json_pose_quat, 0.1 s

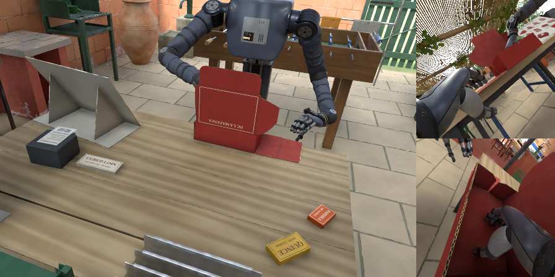R 533 -9 797, 1 0 -100, 28 96 1, 68, tips 15 4 124, 21 87 125, 4 87 125, -13 89 122, -27 90 109. L 390 284 774, 69 -42 -59, -49 33 -81, 63, tips 15 -8 124, 21 -85 125, 4 -86 125, -12 -87 122, -27 -87 110. Base. Camera 1594 269 1422, -81 -26 -52, -33 94 5
{"right": {"position": [0.533, -0.009, 0.797], "rotation": [0.004, 0.139, 0.990, 0.003], "gripper": 0.068, "thumb": [0.015, 0.004, 0.124], "index": [0.021, 0.087, 0.125], "middle": [0.004, 0.087, 0.125], "ring": [-0.013, 0.089, 0.122], "little": [-0.027, 0.090, 0.109]}, "left": {"position": [0.390, 0.284, 0.774], "rotation": [0.226, -0.424, 0.785, -0.392], "gripper": 0.063, "thumb": [0.015, -0.008, 0.124], "index": [0.021, -0.085, 0.125], "middle": [0.004, -0.086, 0.125], "ring": [-0.012, -0.087, 0.122], "little": [-0.027, -0.087, 0.110]}, "base": [0.000, 0.000, 0.000]}

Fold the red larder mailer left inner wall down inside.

{"right": {"position": [0.532, -0.011, 0.788], "rotation": [0.001, 0.140, 0.990, 0.000], "gripper": 0.065, "thumb": [0.016, 0.007, 0.124], "middle": [0.004, 0.088, 0.125], "ring": [-0.013, 0.088, 0.122]}, "left": {"position": [0.398, 0.285, 0.759], "rotation": [0.270, -0.447, 0.739, -0.426], "index": [0.021, -0.086, 0.125], "middle": [0.004, -0.087, 0.125], "ring": [-0.012, -0.086, 0.122], "little": [-0.027, -0.089, 0.109]}}
